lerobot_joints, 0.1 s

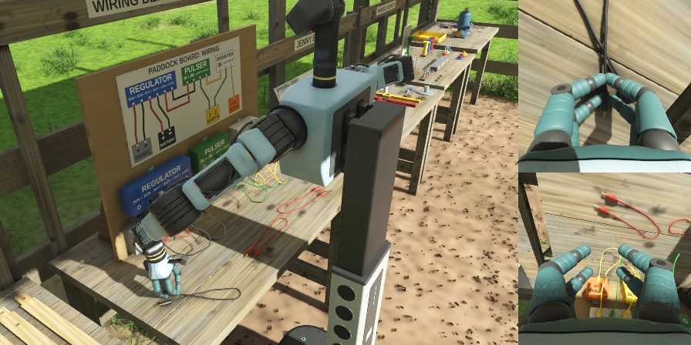R joints 90 110 -109 133 76 -72 -75, 298 -403 237, 6 2 -100, -18 98 1, 36, tips 19 -26 131, 19 26 131, -19 26 131, -19 -26 131. L joints 42 64 -85 84 82 -59 -44, 342 370 20, -20 -9 -98, -44 90 1, 0, tips 19 6 128, 19 -5 127, -19 -11 130, -19 12 130. Torso joints 856. Base. Camera -446 1030 992, 49 -72 -49, -83 -56 -2
{"right_j1.pos": 89.9, "right_j2.pos": 109.6, "right_j3.pos": -108.7, "right_j4.pos": 132.7, "right_j5.pos": 76.4, "right_j6.pos": -72.5, "right_j7.pos": -75.4, "right_grip.pos": 32, "right_thumb_x.pos": 18.7, "right_thumb_y.pos": -26.2, "right_thumb_z.pos": 131.0, "right_index_x.pos": 18.6, "right_index_y.pos": 26.0, "right_index_z.pos": 131.0, "right_middle_x.pos": -18.6, "right_middle_y.pos": 25.8, "right_middle_z.pos": 131.2, "right_ring_x.pos": -18.6, "right_ring_y.pos": -25.8, "right_ring_z.pos": 131.2, "left_j1.pos": 42.1, "left_j2.pos": 63.6, "left_j3.pos": -85.4, "left_j4.pos": 83.8, "left_j5.pos": 81.6, "left_j6.pos": -58.7, "left_j7.pos": -43.8, "left_grip.pos": 0, "left_thumb_x.pos": 18.6, "left_thumb_y.pos": 5.9, "left_thumb_z.pos": 128.1, "left_index_x.pos": 18.6, "left_index_y.pos": -4.9, "left_index_z.pos": 127.0, "left_middle_x.pos": -18.6, "left_middle_y.pos": -11.2, "left_middle_z.pos": 129.8, "left_ring_x.pos": -18.6, "left_ring_y.pos": 12.0, "left_ring_z.pos": 130.0, "t1.pos": 856.4, "forward.pos": 0.0, "left.pos": 0.0, "turn_left.pos": 0.0}

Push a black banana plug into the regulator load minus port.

{"right_j1.pos": 89.9, "right_j2.pos": 109.7, "right_j3.pos": -108.7, "right_j4.pos": 132.7, "right_j5.pos": 76.4, "right_j6.pos": -72.5, "right_j7.pos": -75.5, "right_grip.pos": 32, "right_thumb_x.pos": 18.7, "right_thumb_y.pos": -26.4, "right_thumb_z.pos": 131.1, "right_index_x.pos": 18.6, "right_index_y.pos": 26.1, "right_index_z.pos": 130.9, "right_middle_x.pos": -18.6, "right_middle_y.pos": 25.8, "right_middle_z.pos": 131.1, "right_ring_x.pos": -18.6, "right_ring_y.pos": -25.8, "right_ring_z.pos": 131.2, "left_j1.pos": 43.3, "left_j2.pos": 62.2, "left_j3.pos": -85.0, "left_j4.pos": 82.6, "left_j5.pos": 81.5, "left_j6.pos": -60.5, "left_j7.pos": -45.6, "left_grip.pos": 0, "left_thumb_x.pos": 18.6, "left_thumb_y.pos": 1.4, "left_thumb_z.pos": 126.2, "left_index_x.pos": 18.6, "left_index_y.pos": 2.0, "left_index_z.pos": 123.6, "left_middle_x.pos": -18.6, "left_middle_y.pos": 3.7, "left_middle_z.pos": 122.8, "left_ring_x.pos": -18.6, "left_ring_y.pos": -3.5, "left_ring_z.pos": 123.0, "t1.pos": 856.5, "forward.pos": 0.0, "left.pos": -0.1, "turn_left.pos": 0.0}
